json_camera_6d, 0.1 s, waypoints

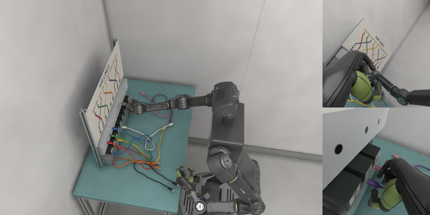R -223 14 2204, -40 48 78, 11 -82 56, 17, tips 17 25 107, 17 70 107, 6 43 74, -10 41 66, -21 39 60. L 134 323 1677, 9 -82 57, 88 33 34, 17, tips 17 -25 106, 17 -69 108, 6 -44 75, -10 -40 66, -21 -39 59. Base. Camera 1746, -2 -64 -77
{"right": {"position": [-0.223, 0.014, 2.204], "rotation": [-0.912, -0.309, -0.270, 0.111, -0.820, 0.562], "gripper": 0.017, "thumb": [0.017, 0.025, 0.107], "index": [0.017, 0.070, 0.107], "middle": [0.006, 0.043, 0.074], "ring": [-0.010, 0.041, 0.066], "little": [-0.021, 0.039, 0.060]}, "left": {"position": [0.134, 0.323, 1.677], "rotation": [0.464, -0.467, -0.753, 0.881, 0.334, 0.336], "gripper": 0.017, "thumb": [0.017, -0.025, 0.106], "index": [0.017, -0.069, 0.108], "middle": [0.006, -0.044, 0.075], "ring": [-0.010, -0.040, 0.066], "little": [-0.021, -0.039, 0.059]}, "base": [0.000, 0.000, 0.000]}

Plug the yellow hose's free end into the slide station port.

{"right": {"position": [-0.205, -0.002, 2.184], "rotation": [-0.937, -0.106, -0.332, -0.082, -0.858, 0.506], "gripper": 0.017, "thumb": [0.017, 0.024, 0.106], "index": [0.016, 0.070, 0.107], "middle": [0.006, 0.043, 0.074], "ring": [-0.010, 0.041, 0.066], "little": [-0.021, 0.039, 0.060]}, "left": {"position": [0.134, 0.322, 1.677], "rotation": [0.464, -0.463, -0.755, 0.881, 0.332, 0.337], "gripper": 0.017, "thumb": [0.017, -0.024, 0.106], "index": [0.017, -0.069, 0.108], "middle": [0.006, -0.044, 0.075], "ring": [-0.010, -0.040, 0.066], "little": [-0.021, -0.039, 0.059]}, "base": [0.000, 0.000, 0.000]}
